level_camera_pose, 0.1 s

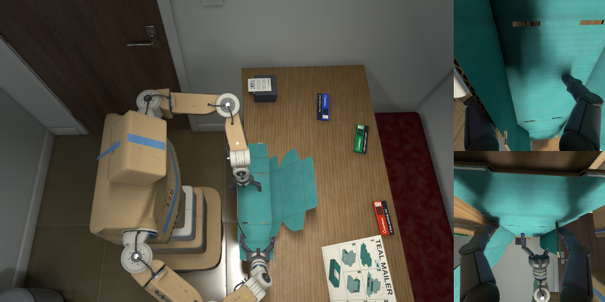R 89 1473 225, 0 61 79, -100 1 -1, 114, tips 0 -71 145, 0 60 149. L 47 1492 440, 11 98 -14, 99 -10 3, 107, tips 0 65 145, 0 -58 147. Base. Camera 1501, -2 92 39, 100 3 0
R522868306500561579400501499114t500500500i500500500 L512873360511598486599490503107t500500500i500500500 B500500500

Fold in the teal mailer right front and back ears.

R522868306500561579400501499113t500502500i500496498 L511875360505599486600495502092t500493502i500501500
